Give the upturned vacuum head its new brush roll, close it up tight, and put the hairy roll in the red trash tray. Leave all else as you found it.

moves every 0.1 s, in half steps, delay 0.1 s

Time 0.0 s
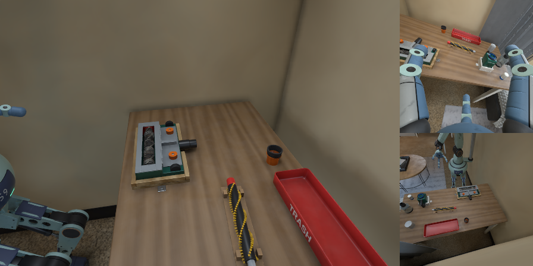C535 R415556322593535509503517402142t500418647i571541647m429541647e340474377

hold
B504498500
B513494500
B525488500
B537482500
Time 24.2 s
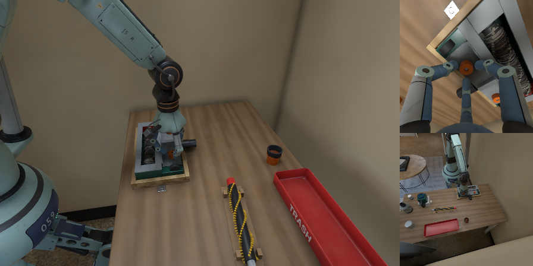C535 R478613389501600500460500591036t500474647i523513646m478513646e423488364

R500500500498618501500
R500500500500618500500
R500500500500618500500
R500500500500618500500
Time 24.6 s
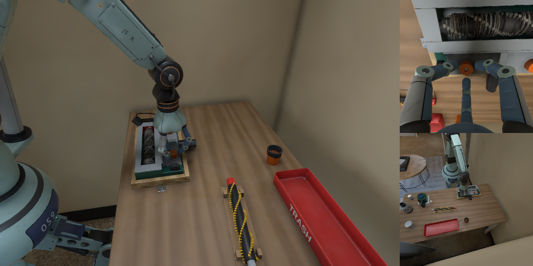C535 R478613389500600500546500589036t500474647i523513646m478513646e423488364

R500500500500618500500
R500500500500618500500
R500500500500618500500
R500500500498616501500
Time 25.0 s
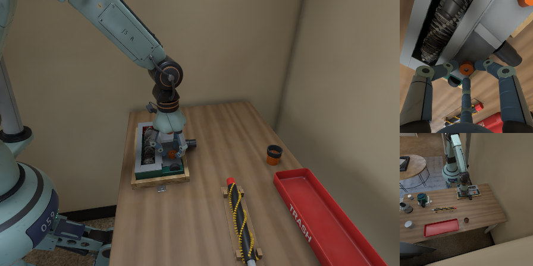C535 R478613389500600501598500519036t500474647i523513646m478513646e423488364

R500500500498620501500
R500500500500620500500
R500504500499616498500
R500506500499620498500
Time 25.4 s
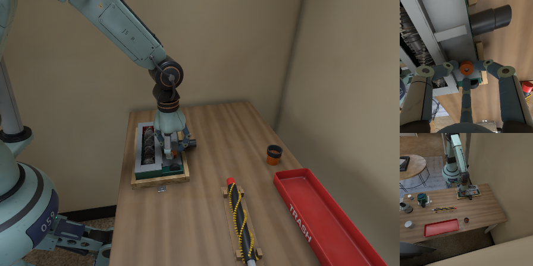C535 R478613389500600500576500435036t500474647i523513646m478513646e423488364

R500508500500620500500
R500510500500618500500
R500508500500620500500
R500504500500610500500
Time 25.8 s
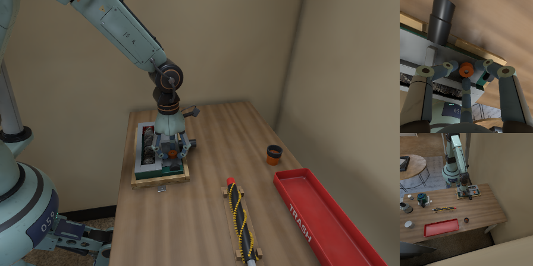C535 R479615389500600500496500400035t500474647i523513646m479513646e424489364

R498502501500568500500
Rm496500501
Rm496500502
Rm495500502
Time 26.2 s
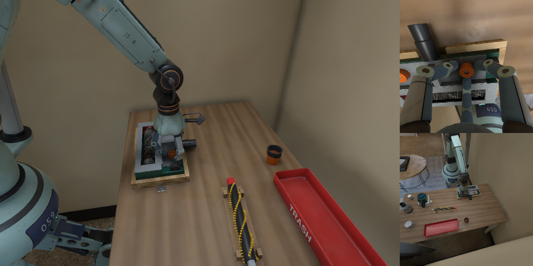C535 R478615389500600501456501410034t500474647i523513646m480512646e424489364

Rt500505500i496498500m500498502
R499502498500498500500m502498501
R499502498500496500500t500505500i496497500m503498501
R500500500500496500500t500505500i496497500m504498500
Rt500505500i496497500m500501500
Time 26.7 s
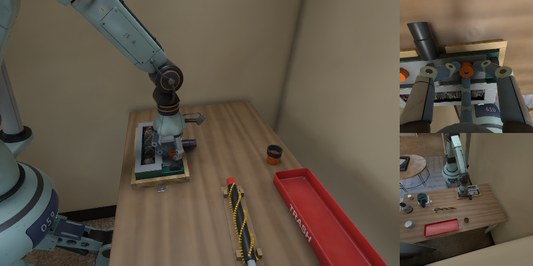C535 R478615389500600501458500409026t500479647i519511646m482510647e424489364

R502500499t500501500i496498500
R502500499500492500500t500504498i495497498m507497497
R500500500500450500500t500510495i488493494m515491493
R500500500500406500500t500513494i486491492m518490491
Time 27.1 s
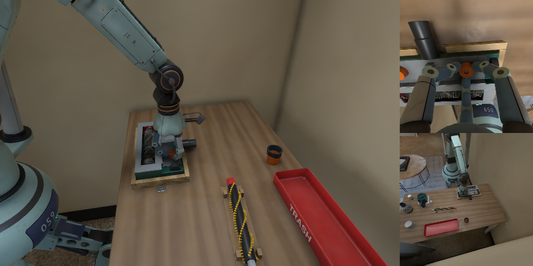C535 R478615389500600500465500406023t500481647i517510647m482510647e424489364

R500500500500386500500t500513494i485490491m518490491
R500500500502384499500t500515493i484489490m519490489
R500500500502380499500t500516492i482488489m521489488
R500500500500382500500t500517492i481487488m522488487
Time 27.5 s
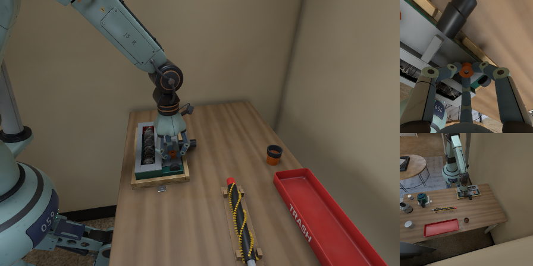C535 R478615389500600500547500412021t500482646i516510646m484509646e424489364

R501500502500380500500
R500498500500382500500
R500498500500382500500
R500500500501382502500
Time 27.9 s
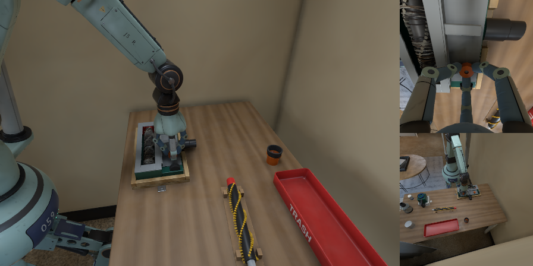C535 R478615389501600500598499482020t500482646i515510646m484509646e424489364

R500500500501382502500
R500498500500382500500
R498498501502384499500
R498500501503380501500
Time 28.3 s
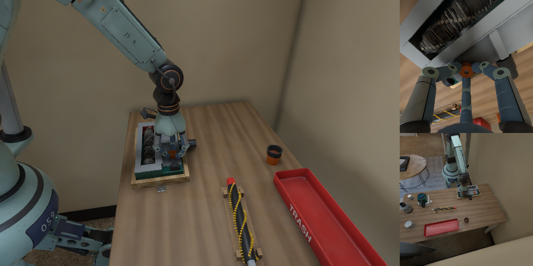C535 R479615389500600500576500565020t500482646i515510646m484509646e424489364

R500500500500382500500i482486488m521487487
R500498500500384500500
R500498500500382500500
R500500500500384500500
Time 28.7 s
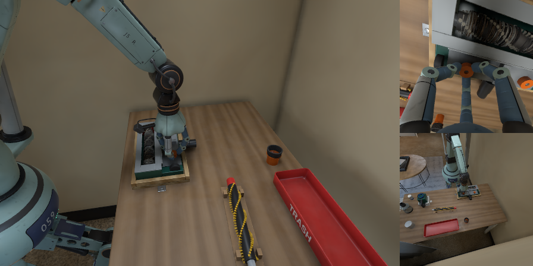C535 R479615389500600500496500600020t500482646i516510646m484509646e424489364

R498500501500384500500
R499500498500382500500
R499500498500384500500
R500500500500382500500
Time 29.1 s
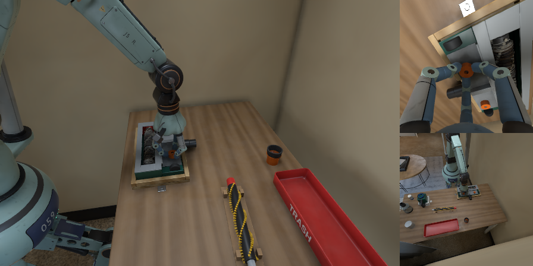C535 R478615389500600500420500560020t500482646i516510646m484509646e424489364

R500500500500382500500
R500498500500390500500
R500494500500434500500
R500492500500476500500
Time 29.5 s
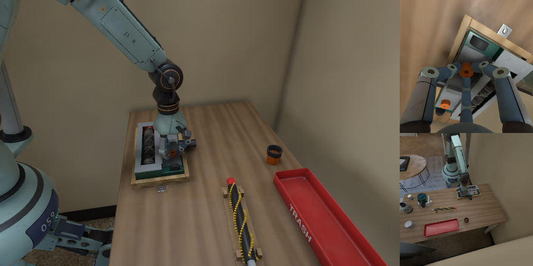C535 R478615389500600500402500482020t500482646i516510646m484509646e424489364

R499494498t500514492i485488490m517488490
Rt500512494i488490492m513490492
hold
Ri488491493m514491493
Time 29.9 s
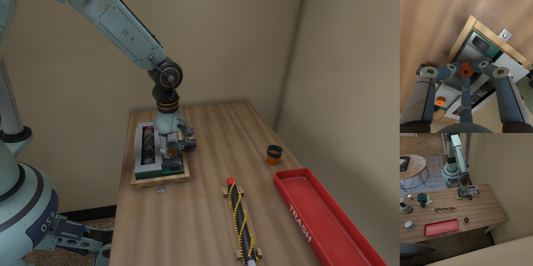C535 R478614389500600500402500478021t500481646i516509646m484508646e423489364

hold
hold
R502502499
hold
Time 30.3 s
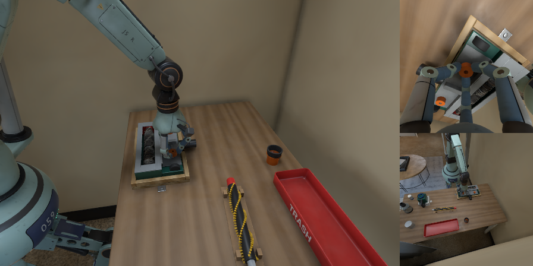C535 R478614389500600500402500478021t500481646i516509646m484508646e423489364

hold
Rt500515493i487489492m517490491
Rt500516492i485488490m519489489
Rt499518491i483487488m521487487
R502494499500506500500i483487489
R506482499500518500500m520487488
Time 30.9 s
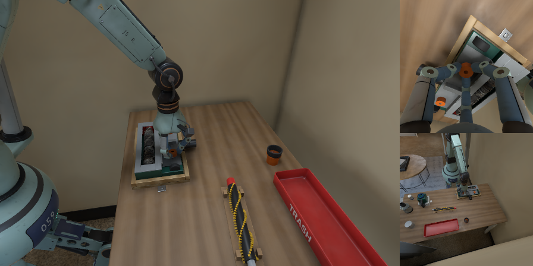C535 R478614389500600500402500479021t500481646i516509645m484508646e423489364

R518474499500544500500
R531478498500574500500t499515493i486489492m517489491
R543488498500592500500t499513494i488490493m514490492
R547496498500602500500t499515492i486489491m517489490
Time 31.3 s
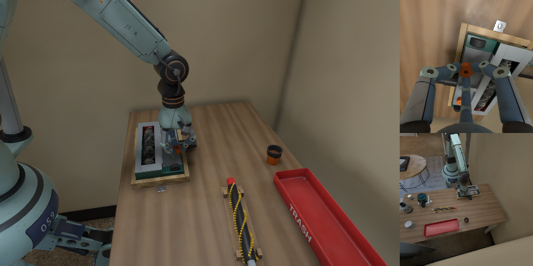C535 R483609388500600500402500520021t500481646i516509646m484508646e423488363

R550504498500606500500t499517492i483487490m519488489
R550512498500604500500t499518491i482487489m520487488
R549518497498604501500t499518491
R543524498497604499500t499518491m519487488
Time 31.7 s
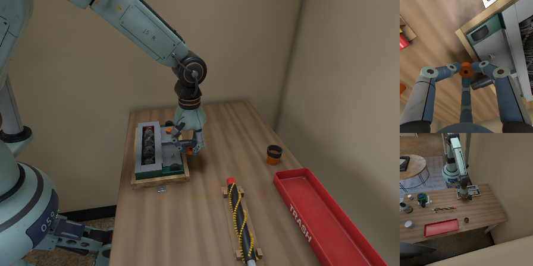C535 R494611388500600501445499584021t500481646i516509646m484508646e429493364

R538532498499604498500
R531538498499604498500
R522542498500598500500
R513542499502584499500
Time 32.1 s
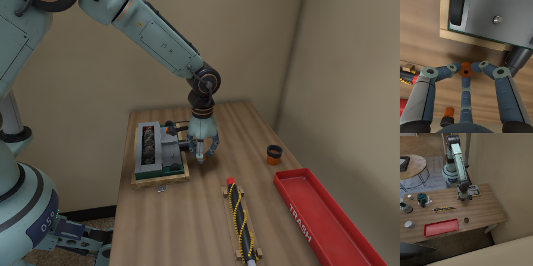C535 R502618387500600500521500598021t500481646i516509646m484508646e437500366

R506538499499562498500
R501528502499530498500
R499518503500510500500t499515493i485489491m516488490
Rt499513494i489491493m513490492
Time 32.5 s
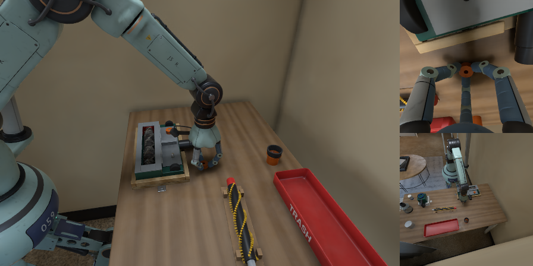C535 R503625387500600500555500583021t500481646i516509646m484508646e441505367

Ri489491494
Rt499515493i486490492m515489491
Rt499513494i488491494m513490493
Rt500507497i494495497m507495497
Rt500499500i500499500m501500500
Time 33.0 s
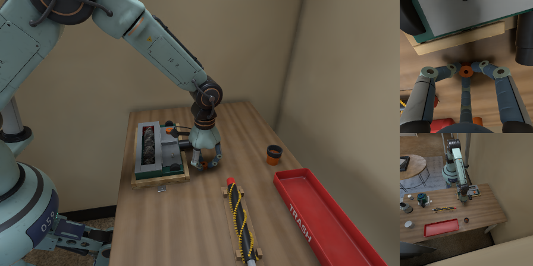C535 R503626387500600500556500583021t500481646i517509646m484508646e442505367

R500498500t500498500i502501500m498501500
Rt500496500i503502500m496502500
R500498500t500492500i507505500m491505500
R500496500t500492500i507505500m492505500
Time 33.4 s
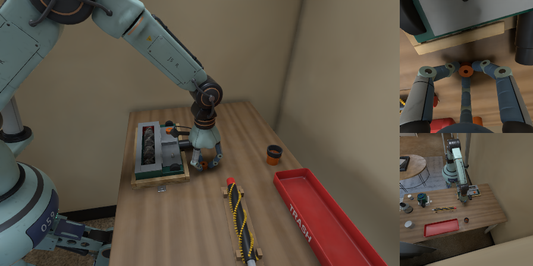C535 R503625387500600500556500583027t500477646i519510646m482510647e442505367

R500486500500506500500t500495500i505503500
R498472501500514500500t500499500i502502500m498502500
R493454509500534500500
R482440520500568500500
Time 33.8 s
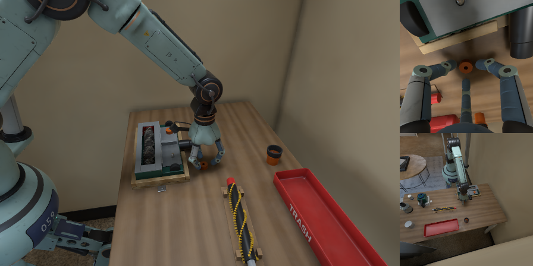C535 R503621387500600500563500578042t500471647i525514646m475514647e440503366

R469440534500594500500
R457446549500606500500
R449460558498608501500
R446472562498608501500
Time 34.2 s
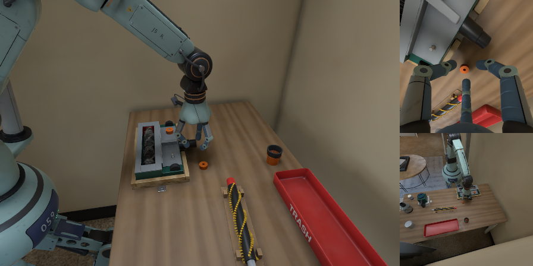C535 R495608396501600500598499519041t500471647i525514646m475514647e432496367

R444480566500612500500
R440488568500614500500
R442496567500610500500
R442504567501610502500
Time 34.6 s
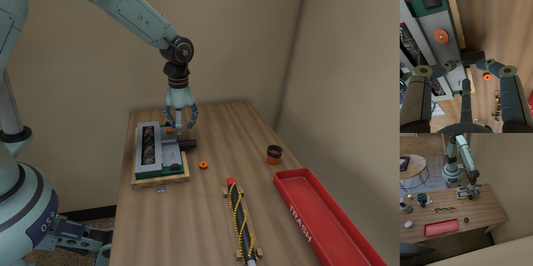C535 R483605411501600500579499439041t500471647i525515646m475514647e425491371

R450510557500598500500
R461518544500582500500
R477518528502554499500
R490508511502524499500
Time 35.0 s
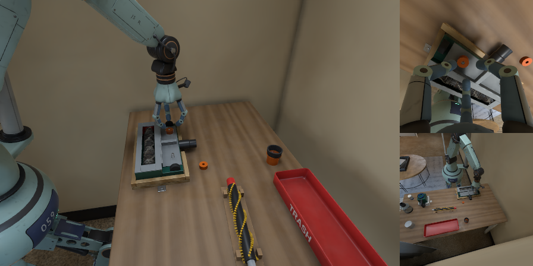C535 R473608423500600500524500403041t500471647i525515646m475514647e422491376

hold
R500500500501500502500
hold
hold
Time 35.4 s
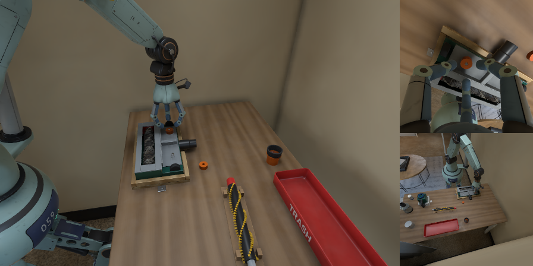C535 R472608423500600500518500402041t500471647i525515646m475514647e422491377

R500512500500498500500t500502499i498499499m503499499
R500526500t500508498i491495497m510495497
R500530500t500502499i498498499m503498499
R500526500t500507498i491495497m510494496
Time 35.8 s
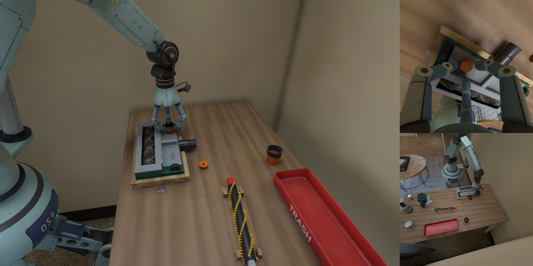C535 R472612423500600500519500402032t500475645i521512645m480512645e423493378

R500522500t500500501i500500501m501499500
R500518500t500506498i492496497m508495497
R500510500t500496502i505503503m493504503
Rm493504503
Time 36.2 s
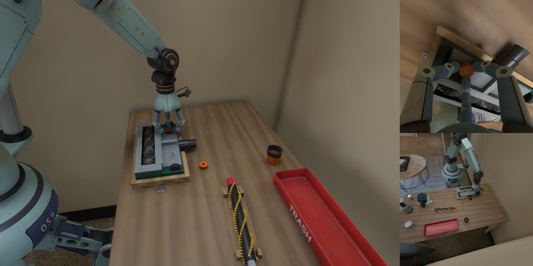C535 R472616423500600500519500402024t500479645i517510644m483509644e425495379

Ri506504503m492505503
Ri503502501
R499502498498498501500t500505500i496498500m501500502
R499502498500496500500m502499501
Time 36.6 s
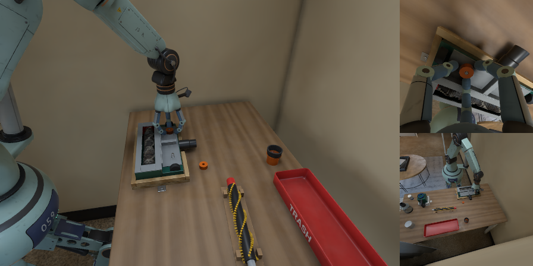C535 R472616423500600500519500402034t500474647i522513647m480512646e425495380

R498502501500496500500t500505500m503498501
R498502501500496500500t500505500i496497500m505497500
R500502500t500505500i496497500
Rt500500499i496497500m502498500
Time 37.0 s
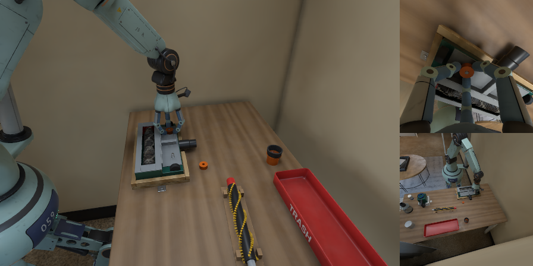C535 R472616423500600500522500402025t500480647i518511647m483510647e425495380

Rt500502499i498499499m502498499
Rt500509496i491495495m510494494
R500504500500492500500t500516494i484491491m518490490
R500502500500454500500t500519491i479488487m523487486
R500502500500412500500
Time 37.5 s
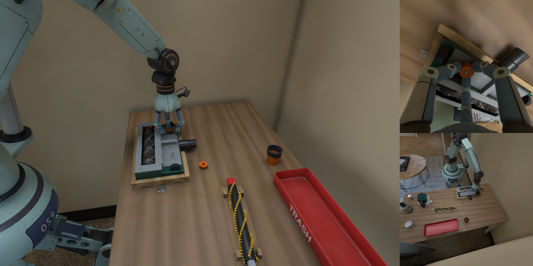C535 R472616423500600500529500404021t500482646i516510646m484509646e425495380

R500502500500394500500i480486488m523489487
R500500500501390502500
R502500499501388502500i481486488m523490487
R502500499501388502500
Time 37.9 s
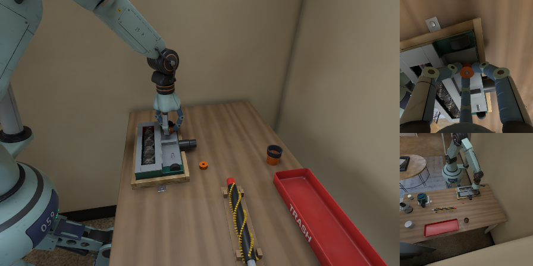C535 R472616423500600500588500453020t500482646i515511646m484508646e425495380

R501500502500388500500
R501500502502390499500
R501500502503390501500
R501500502501390502500
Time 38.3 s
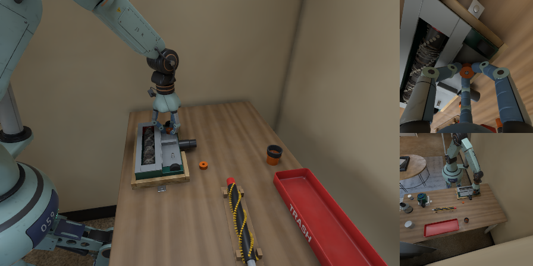C535 R472616423500600500594500535020t500482646i516510646m484508646e425495380

R501500502500386500500i481486488m524491487
R501500502500388500500
R499500503501390502500
R499500503501392502500
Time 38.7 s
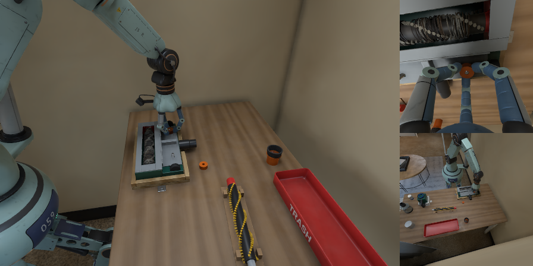C535 R472616423500600500536500593020t500482646i516510646m484508646e425495380

R498500501500388500500
R498500501500390500500
R498500501501388502500
R498500501501390502500
